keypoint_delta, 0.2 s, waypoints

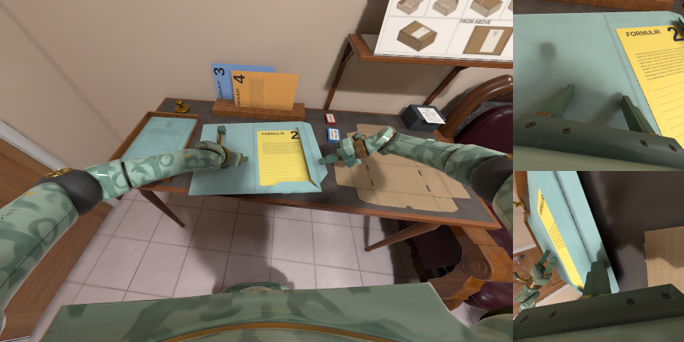R 265 534 430, -74 66 13, 65 75 -11, 0. L -84 530 458, 27 73 63, 92 0 -40, 81. Base. Head -3 54. Camera 572, 0 81 58, 100 0 0

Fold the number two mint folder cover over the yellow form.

R500501501500501499500500499 L496506495501501497500504496 B500500500 E499499
